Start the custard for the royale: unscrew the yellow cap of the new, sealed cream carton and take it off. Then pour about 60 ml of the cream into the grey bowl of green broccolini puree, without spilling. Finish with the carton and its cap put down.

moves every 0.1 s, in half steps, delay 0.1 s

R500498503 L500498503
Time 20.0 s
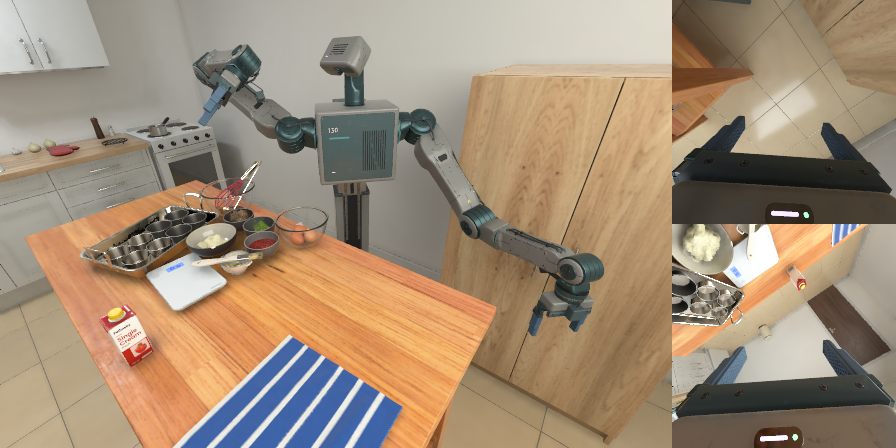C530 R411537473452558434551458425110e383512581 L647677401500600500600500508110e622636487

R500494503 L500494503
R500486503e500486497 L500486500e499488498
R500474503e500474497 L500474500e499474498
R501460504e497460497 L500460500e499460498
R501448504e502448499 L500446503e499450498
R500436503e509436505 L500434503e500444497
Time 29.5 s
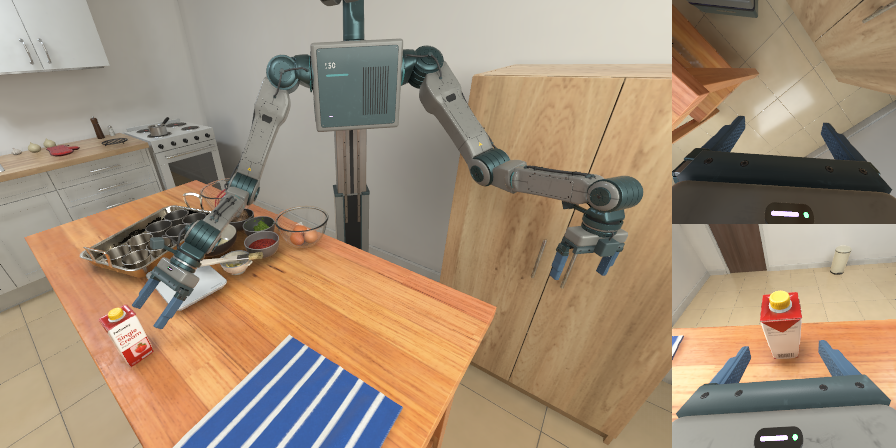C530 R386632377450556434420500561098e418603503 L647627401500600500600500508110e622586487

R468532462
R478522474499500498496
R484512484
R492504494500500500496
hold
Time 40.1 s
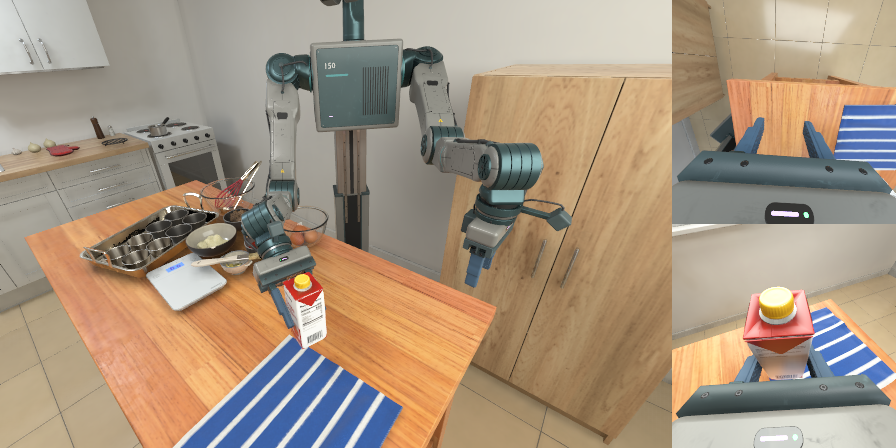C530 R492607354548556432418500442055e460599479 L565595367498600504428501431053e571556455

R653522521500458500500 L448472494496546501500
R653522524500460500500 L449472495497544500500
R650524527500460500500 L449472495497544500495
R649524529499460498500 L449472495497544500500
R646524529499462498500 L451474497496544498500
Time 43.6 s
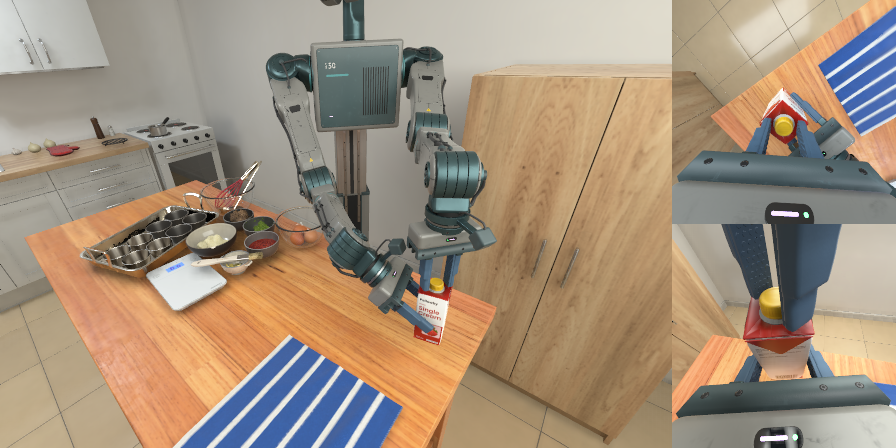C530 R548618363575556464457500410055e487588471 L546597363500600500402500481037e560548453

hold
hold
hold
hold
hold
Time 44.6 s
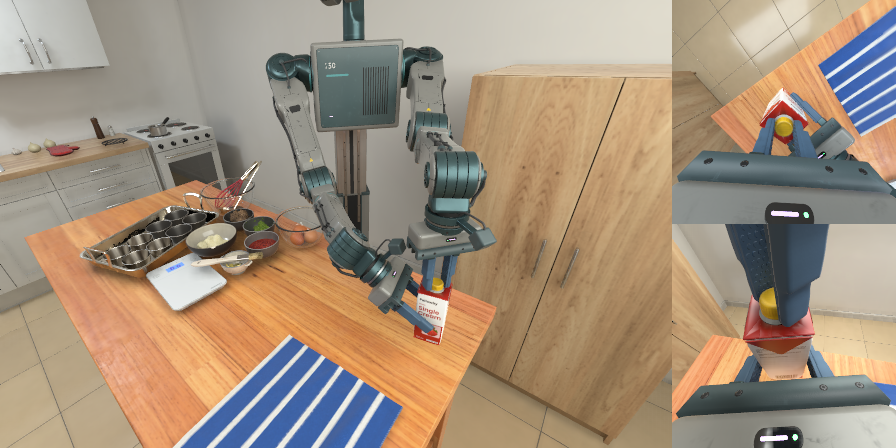C530 R548618363575556464457500410055e487588471 L546597363500600500402500481025e560548453

L501496507500478500500
L501496507500454500500
L499494506498426501500
L501494504498402501500
L501494504498380501500
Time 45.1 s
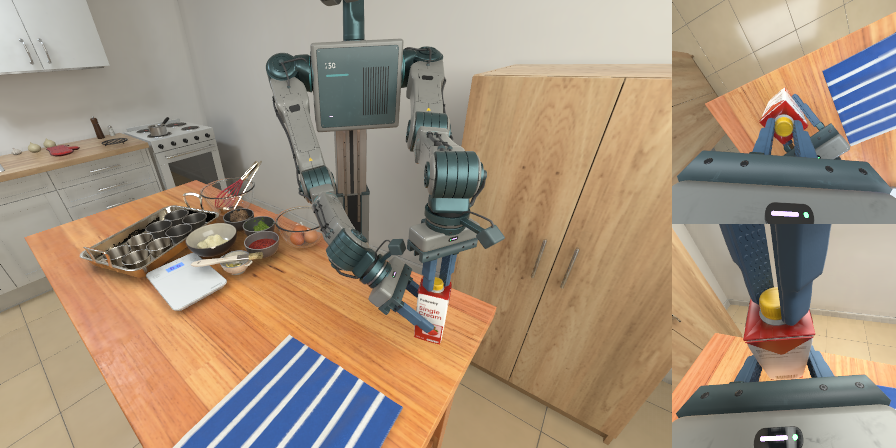C530 R548618363576556467460500408055e486588470 L546597363500600500412500452025e560548453

L502494506498364501500
L501494507498356501500
L501494507500354500500
L499494506500352500500
L499494506500352500500
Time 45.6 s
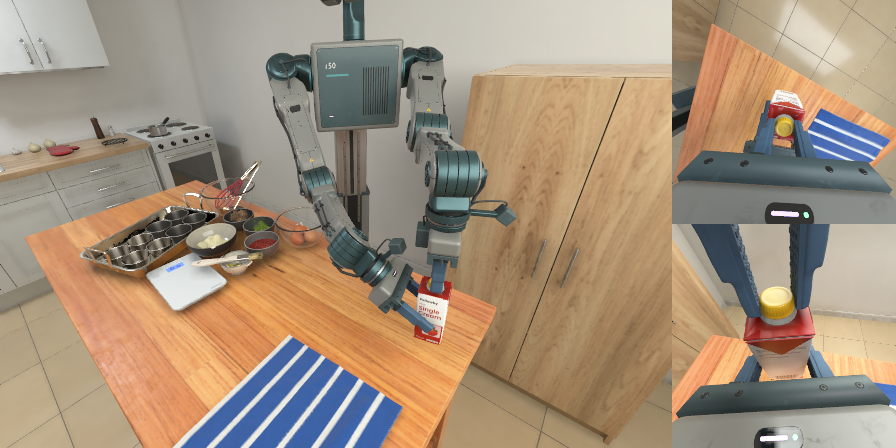C530 R548618363575556464457500410055e487588471 L547597363500600500490500400025e560547453

L499494506498352501500
L499494506498352501500
L499494506498352501500
L501494504498352501500
L501494504498352501500
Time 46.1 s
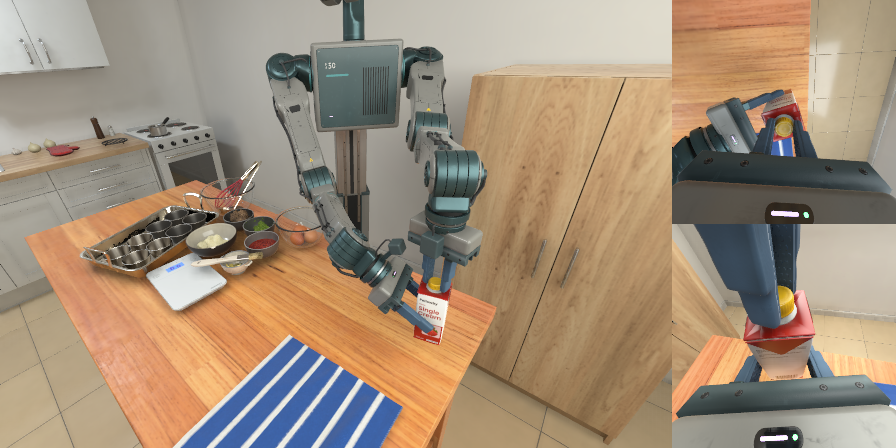C530 R548618363575556464457500410055e487588471 L546597363500600500580500441025e560547453

L501494504498352501500
L501494504498352501500
L501492504497352500500
L501492504497352500500
L501492504497352500500
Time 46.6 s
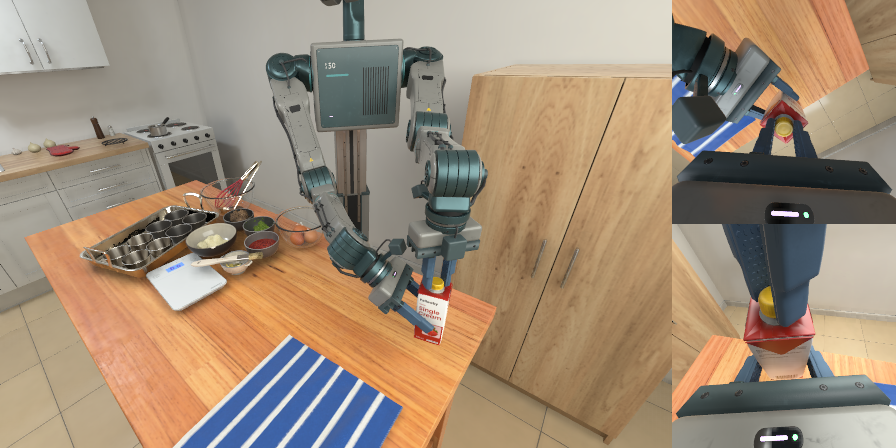C530 R548618362575556464457500410055e487588471 L546596363500600500592500538025e560548453

L501494504498352501500
L501494504498352501500
L501494504500352500500
L504492505500352500500
L502492506500352500500
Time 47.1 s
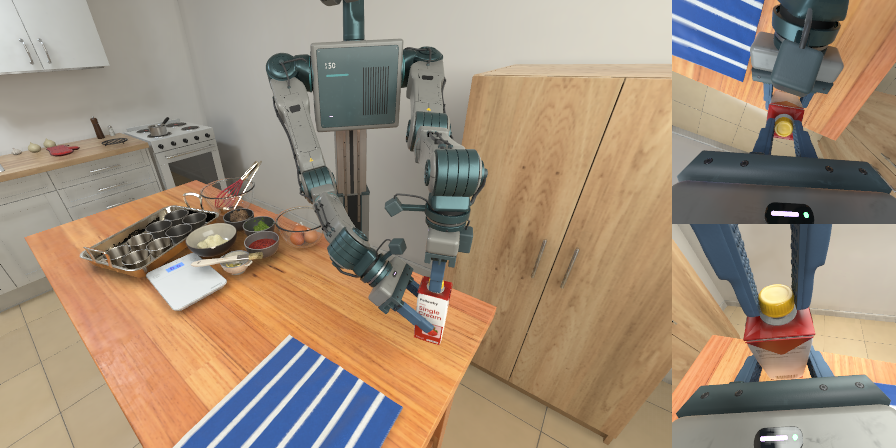C530 R548618363575556465457500410055e487588471 L546596363500600500514500599025e560547453

L502492506499352498500
L502492506499352498500
L502492506500360500500
L499492506498398501500
L499490506
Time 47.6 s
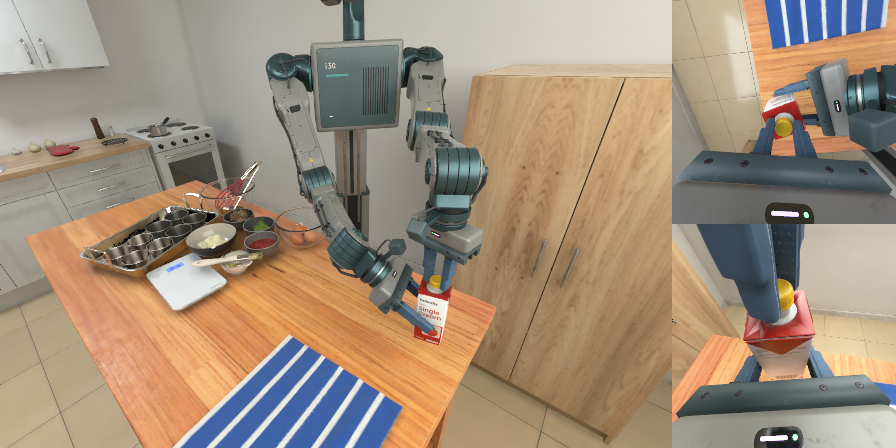C530 R548619363575556465457500410055e487588471 L546596363500600500426500568025e560547453

L501490507
L501492507500494500500
hold
hold
hold
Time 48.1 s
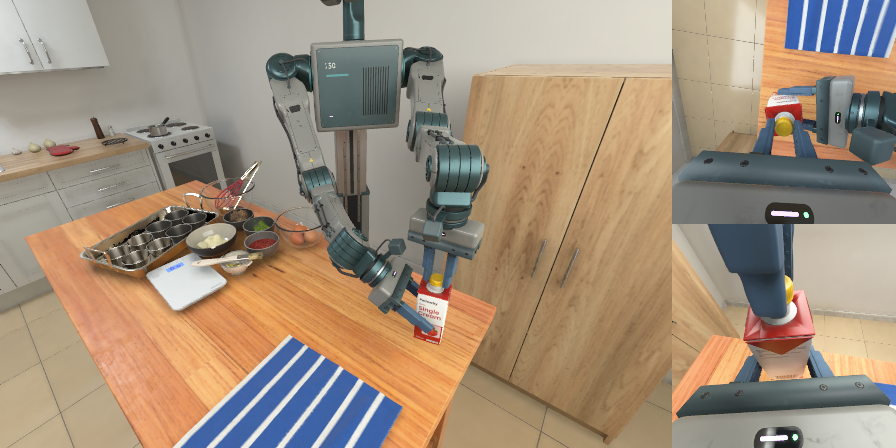C530 R548618363575556464457500410055e487588471 L547595363500600500420500560025e560547453

L499492506
L501484507
R498494504 L506474508502502499500
R495494507 L516468513
R482494513500498500500 L535468517506504498500
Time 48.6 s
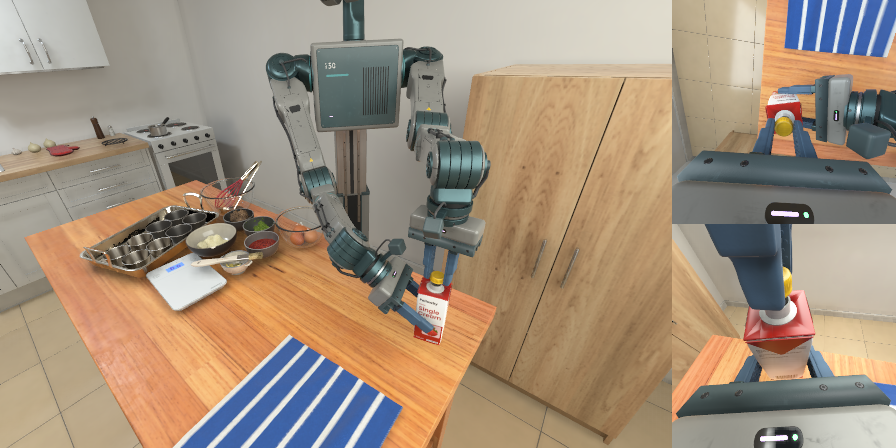C530 R547618363575556464457500410055e487589471 L547592363500600500421500561025e561547453

R466492518500494500500 L556476526510508497500
R438488528500488500500 L573498538515512496500
R414486538500484500500 L578524547517516496500
R392484548500480500500 L566558552515518496500
R377484555499478498500 L544582549512520498500
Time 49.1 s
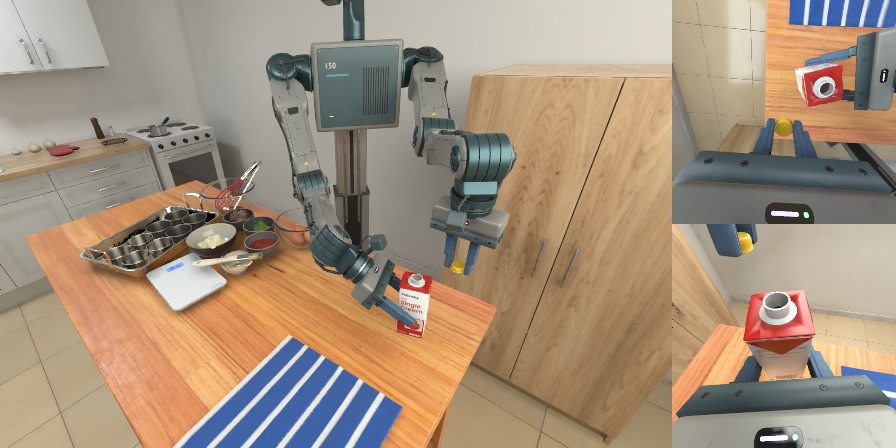C530 R535617368577556470464500407055e479593474 L560593369503600509426496567025e566554455

R370482559499476498500 L516602544506518501500
R368482563500476497500 L489614537500516503500
R368484566502476499500 L467620530494514502500
R369484570500476500500 L454622523490512503500
R372486575500478500500 L444618518487512503500
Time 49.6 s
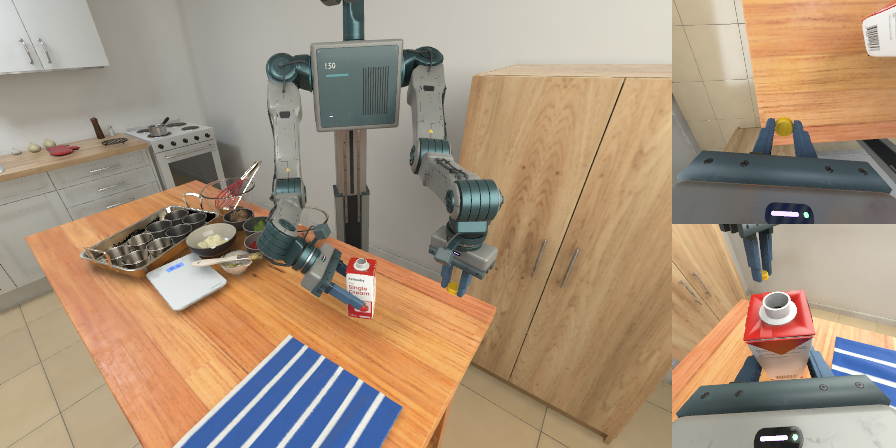C530 R509615379581556483479500402055e459599479 L559617376503600509434495575025e565569462

R373488579500478500500 L439614514487510503500
R377490584501478502500 L439608511488508505500
R378492588501478504500 L446602511488506505500
R382492593501480510500 L461590509
R386494597500480516500 L475578508494504502500
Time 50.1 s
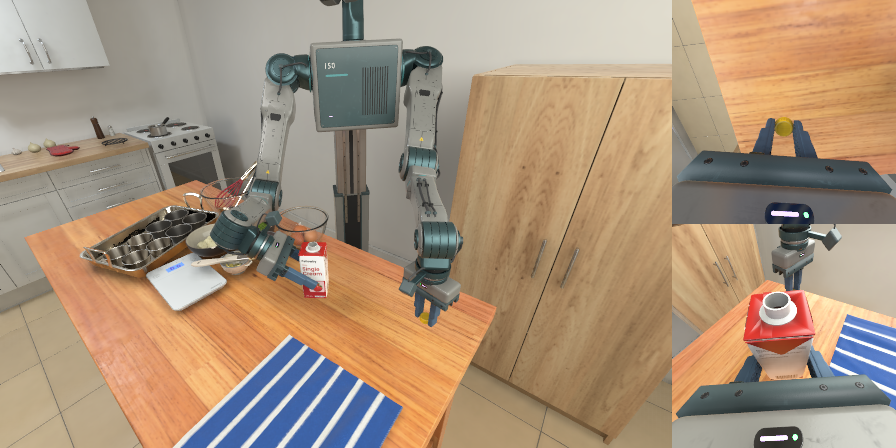C530 R483613395581558495494500400055e437602487 L547639378501600501438499579025e559575467

R391492604501480520500 L489558506496502501500
R395494608501478523500 L498540504
R396494613499476524500 L503524503
R398494616499476524500 L503512503
R401492619499474527500
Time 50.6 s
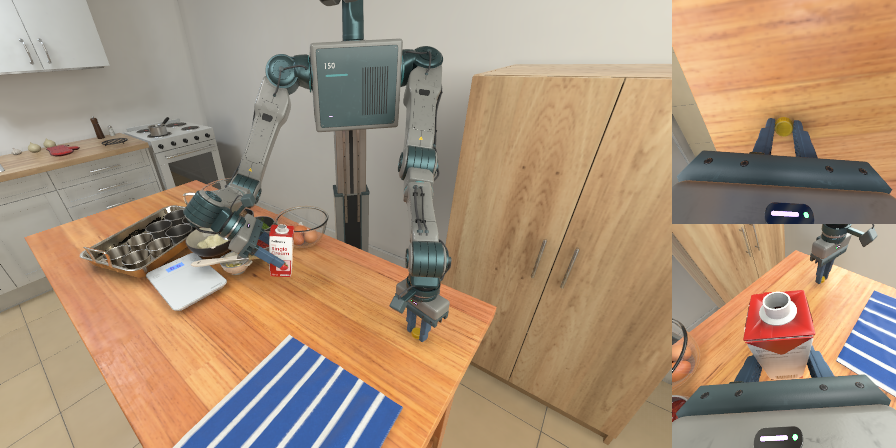C530 R461613416571570505508499400055e417601500 L545648377500600500439501579025e560573466

R405490621497472528500 L502498506500500500520
R409490619495468528500 L502498506
R414490618495466528500
R418490615493464526500
R426490608492462528500
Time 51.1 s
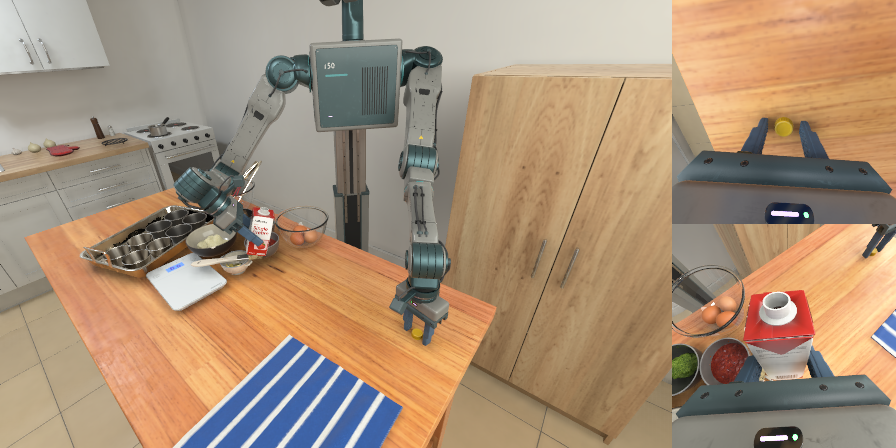C530 R443612439554582516529499404055e396594515 L545649378501600500439500579045e560572465

R435490601490460526500
R443492591489458525500
R452496579488456523500 L503488503
R459498570488456523500 L503478503
R466500562488456520500 L502462506
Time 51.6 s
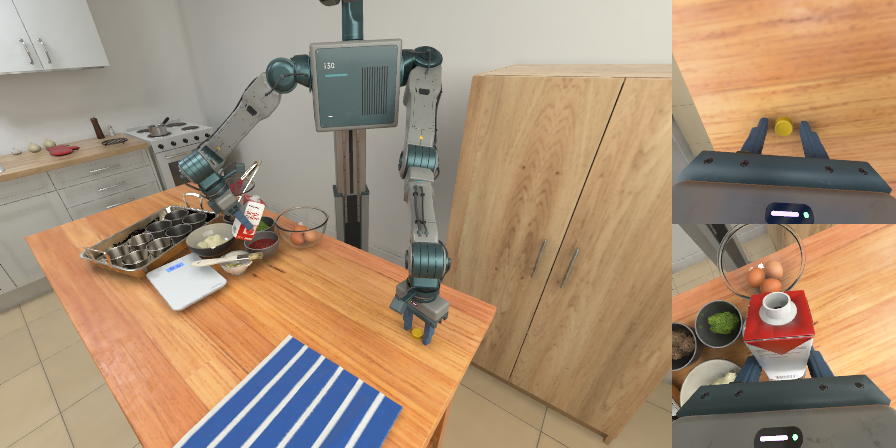C530 R431611457534592521556499417055e381582527 L545648377501600500439501579045e560573465

R471502556487456519500 L502448506
R474506550486454517500 L502432506
R477508545484454516500 L503420503
R481510539485454513500 L503420503
R481512534485456513500 L503428503
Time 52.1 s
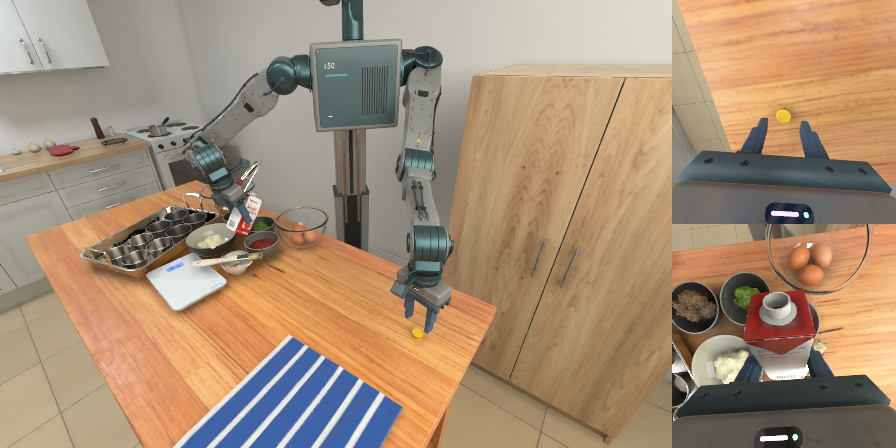C530 R425613466516597519579499439055e374574534 L545635378501600500439501579045e558576468

R483514530483456511500 L503444503
R486514527482456510500 L501460504
R486514524484458508500 L501474504
R489512522485462507500
R493508516488472505500
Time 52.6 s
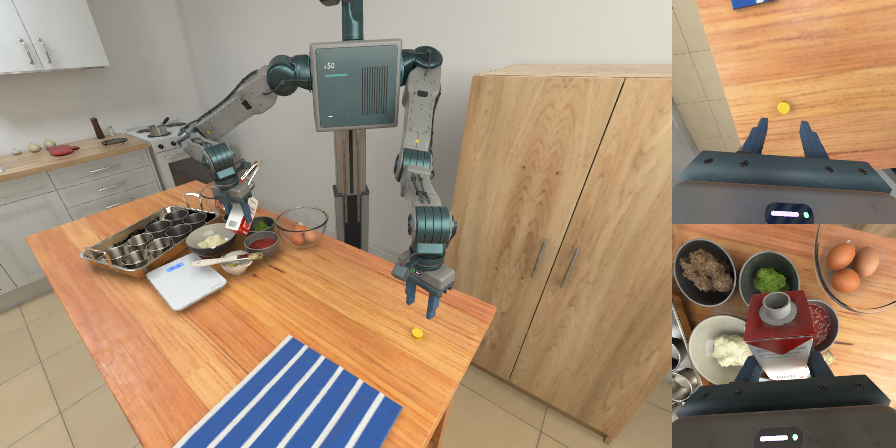C530 R422617471504599511594500465055e369565540 L545627378501600500439501579045e557576468

R496504511493480504500
R498500507
R501498504498494501500
hold
hold
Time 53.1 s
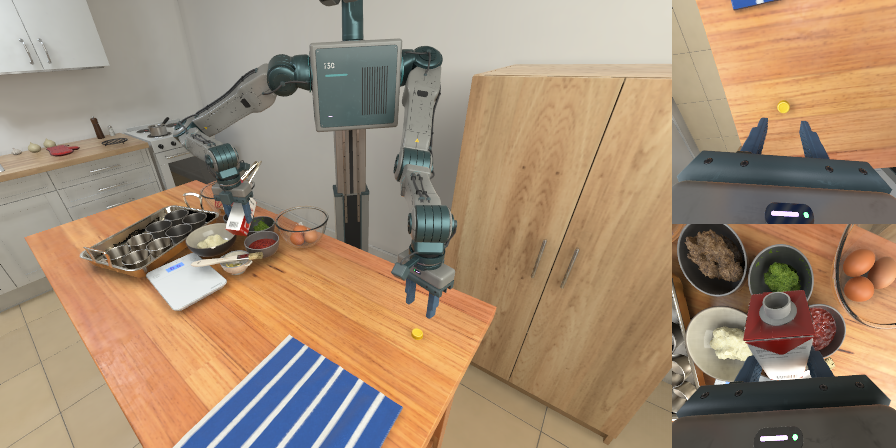C530 R421619472502600508596500474055e368562542 L545627378501600500439501579045e557576468

hold
hold
L503498503
L506498501
R503496503
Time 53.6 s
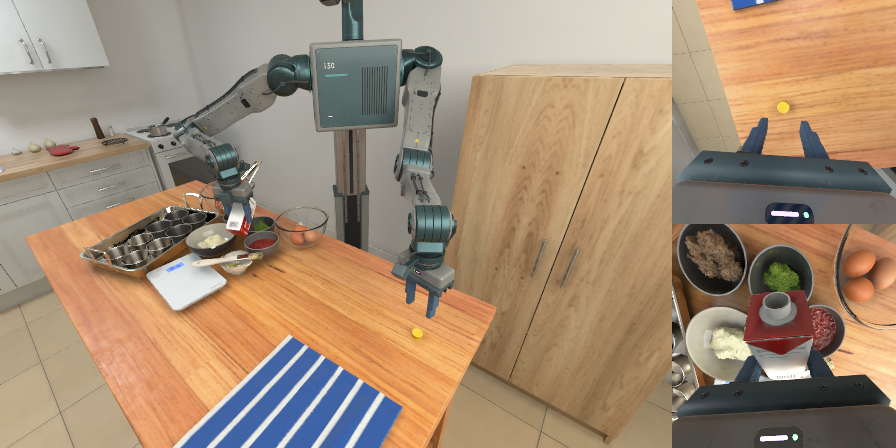C530 R421619472502600508596500474055e368562542 L545627378501600500439501579045e557576468

hold
hold
hold
hold
hold
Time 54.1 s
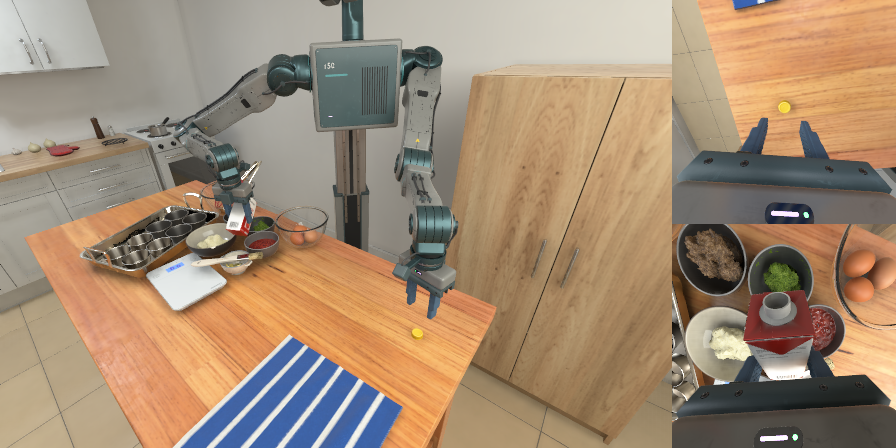C530 R421619472502600508596500474055e368563542 L546627378501600500439501579045e558575468

hold
hold
hold
R503496500496500501500
R502496496491500502500
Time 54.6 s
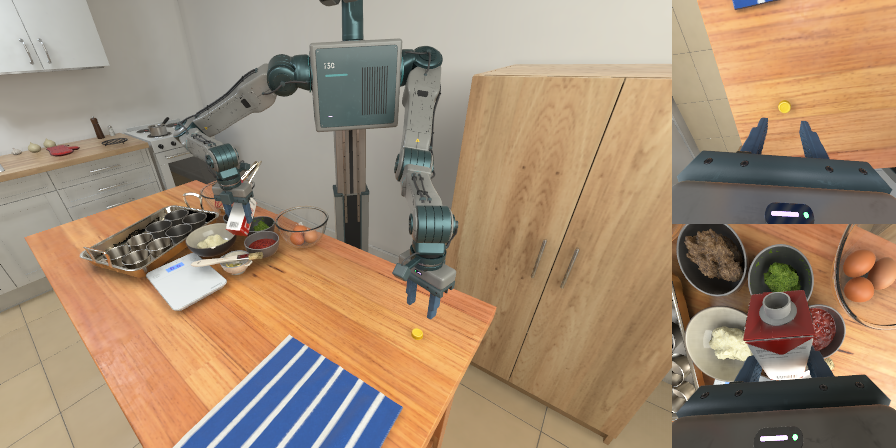C530 R421619472502600507596500474055e368563542 L546627378501600500439501579045e558575468

R501498492485500504500
R499498490480500507500
R498500488471500509500
R498500491466500510500
R499500493468500508500
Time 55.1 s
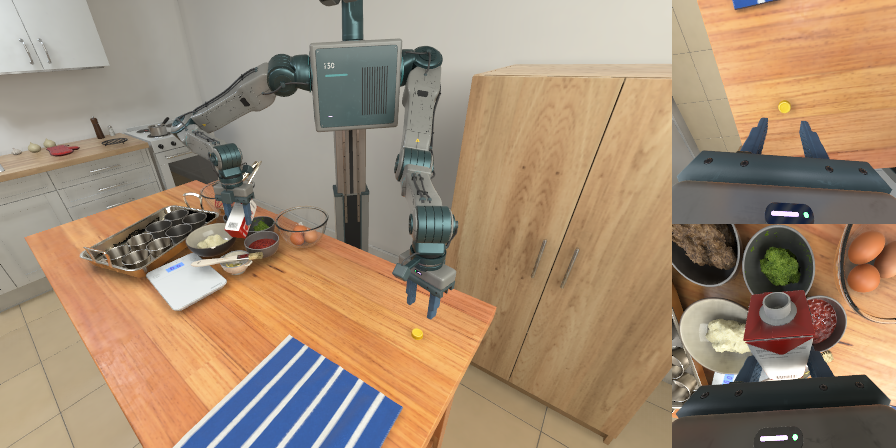C530 R420620470497600492596500473055e365556544 L546627378501600500439501579045e558575468

R502498496472500507500
R503498497477500506500
R502498499481500505500
R501498502484500503500
R501498502485500504500
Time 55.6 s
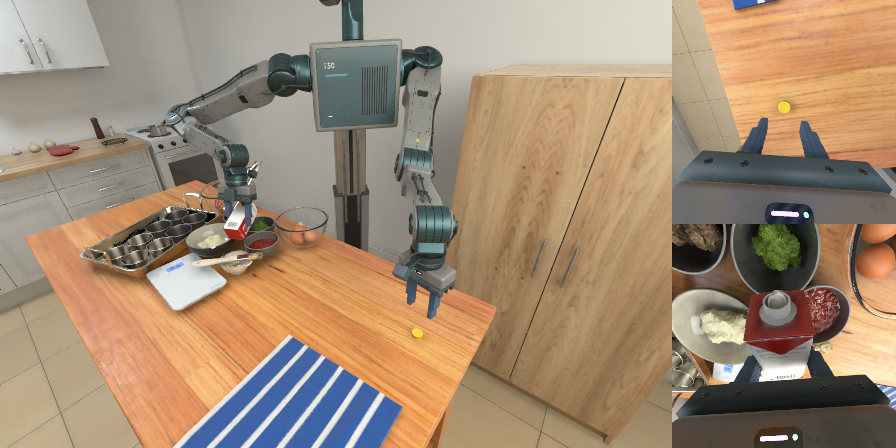C530 R420620468493597476596500473055e362549546 L546627378501600500439501579045e558575468

R503498503487498503500
R503500503488500505500
R503500503487500503500
R503502503487500503500
R503500503488500505500
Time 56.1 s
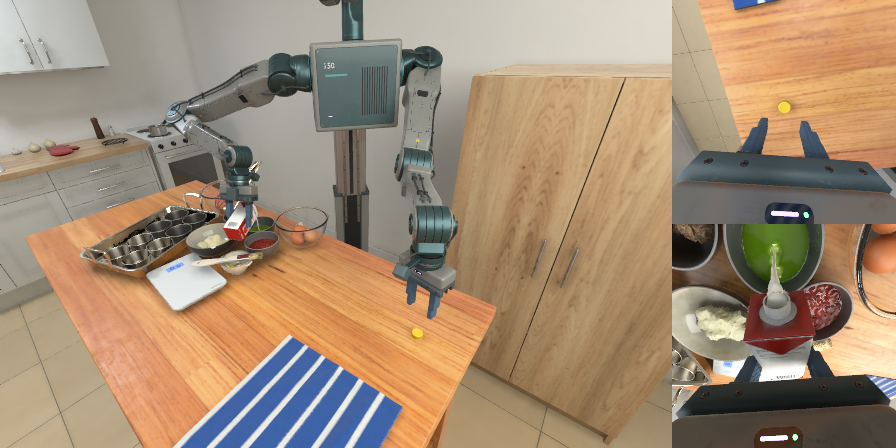C530 R420621468491594467596500473055e362549548 L546627378501600500439501579045e558575468

R503498503490500503500
hold
R503496503494500502500
hold
hold
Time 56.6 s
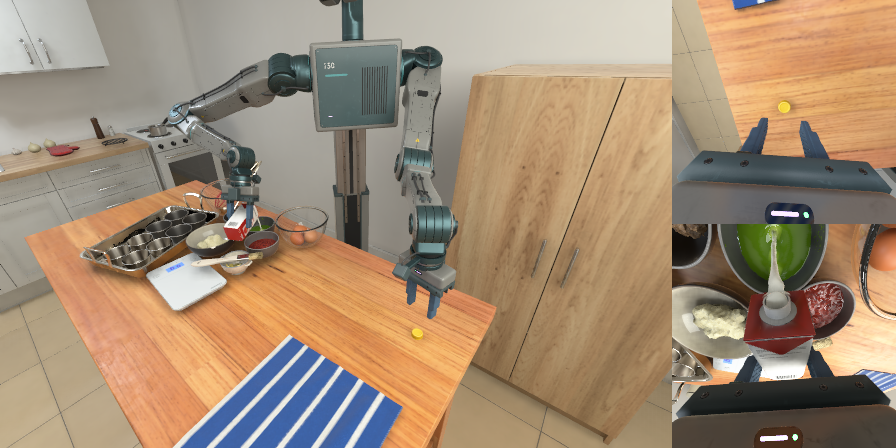C530 R420622468489592462596500473055e363551551 L546627378501600500439501579045e558575468

hold
hold
hold
hold
hold
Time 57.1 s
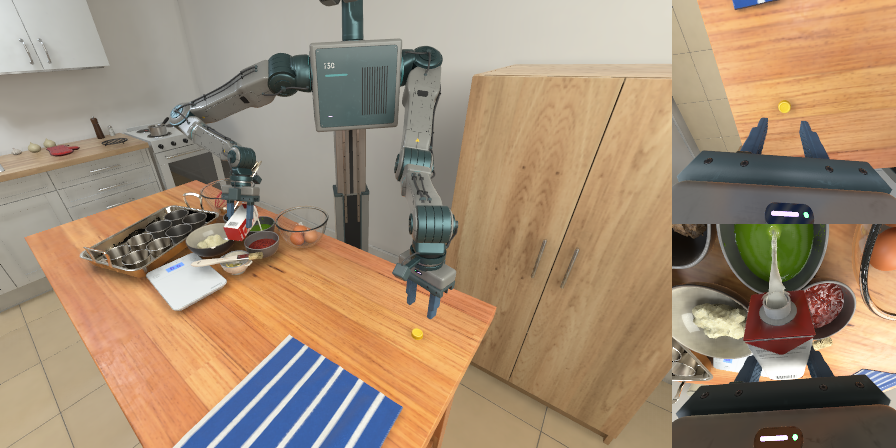C530 R420622468489592462596500473055e363551551 L546627378501600500439501579045e558575468

hold
hold
hold
hold
hold
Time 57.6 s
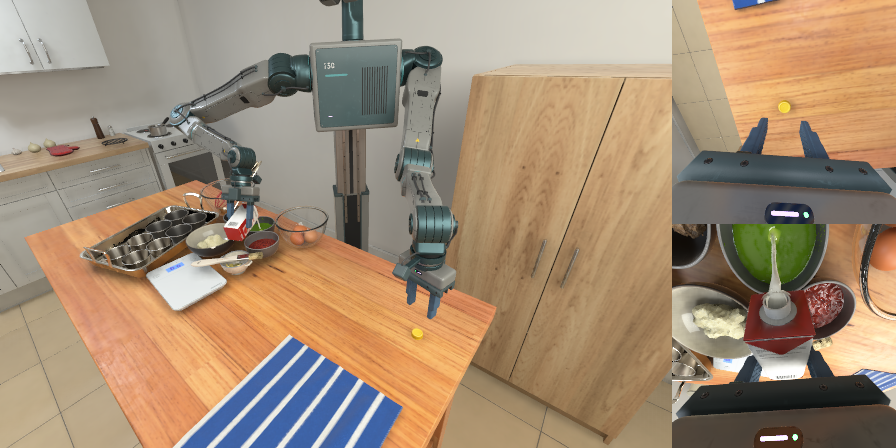C530 R420622468489592462596500473055e363551551 L546627378501600500439501579045e558575468

hold
hold
hold
hold
hold
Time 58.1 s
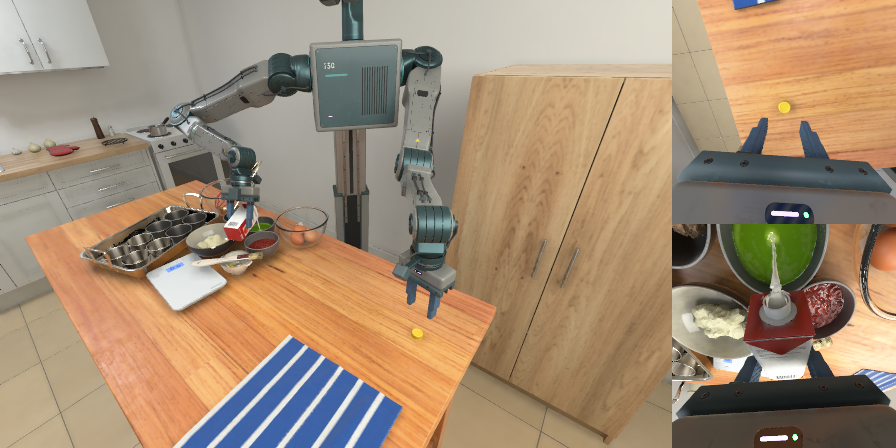C530 R420622468489592462596500473055e363551551 L546627378501600500439501579045e558575468

hold
hold
hold
hold
hold
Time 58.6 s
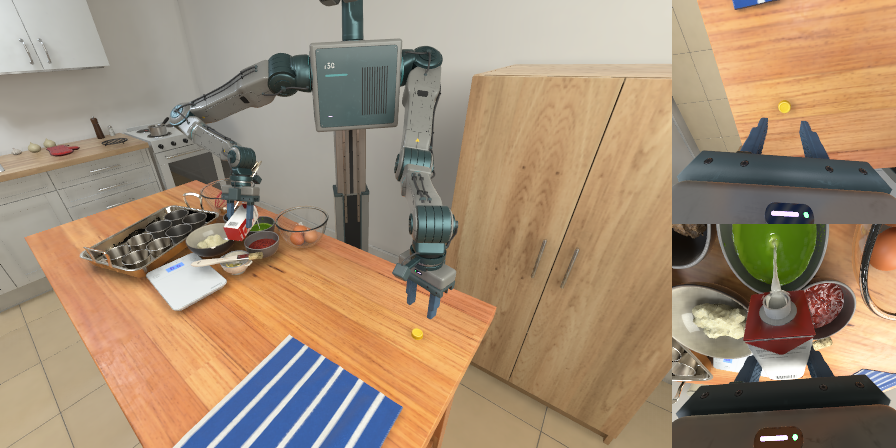C530 R420622468489592462596500473055e363551551 L546627378501600500439501579045e558575468

R501494502502500499500
R503492503506500498500
R503490503515500496500
R501490504522500495500
R501488504528500493500
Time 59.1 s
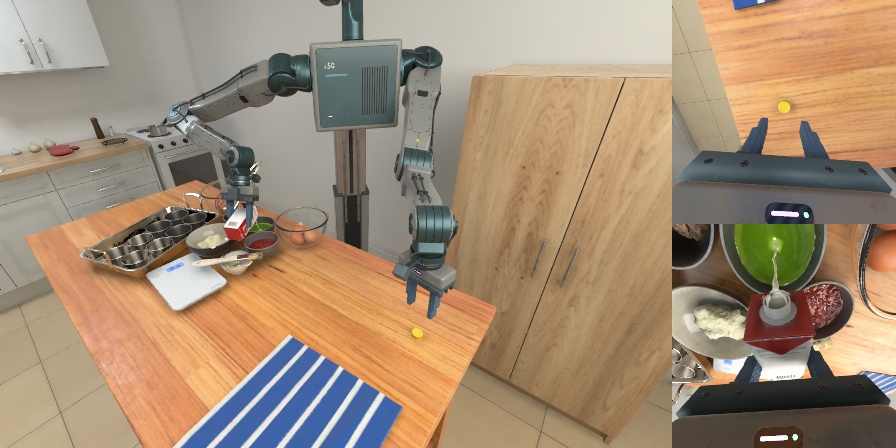C530 R420621468491594468596500473055e363549548 L546627378501600500439501579045e558575468

R502488506532500492500
R502488509535500489500
R505488509535500489500
R505488512534500490500
R506488511529500491500
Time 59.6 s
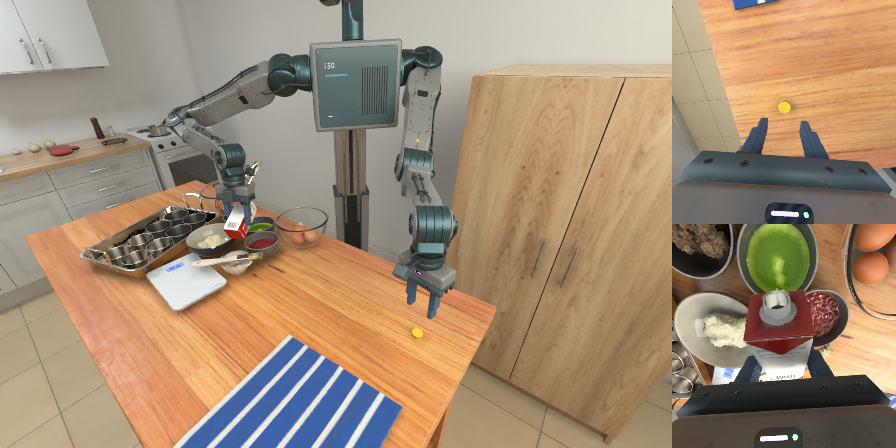C530 R420620469497600491596500473055e364555544 L546627378501600500439501579045e558575468

R505490509523500494500
R504492507517498496500
hold
R504494505504500499500
R503496503
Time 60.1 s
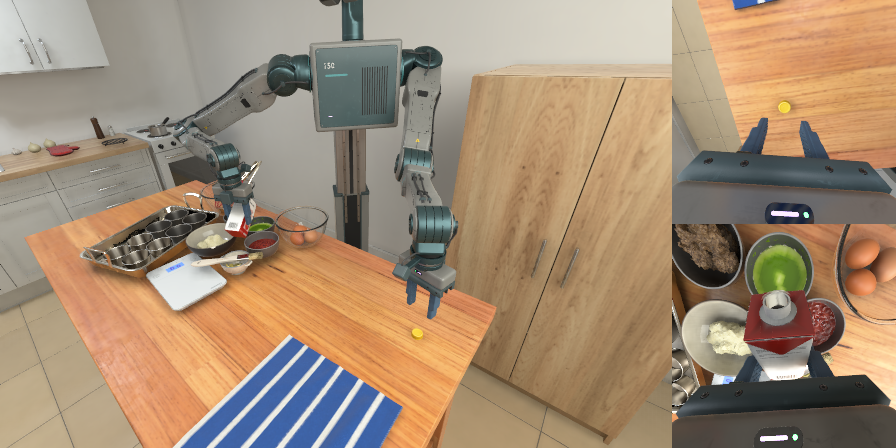C530 R421619470500600503597500474055e368562542 L546627378501600500439501579045e558576468

hold
hold
hold
hold
hold
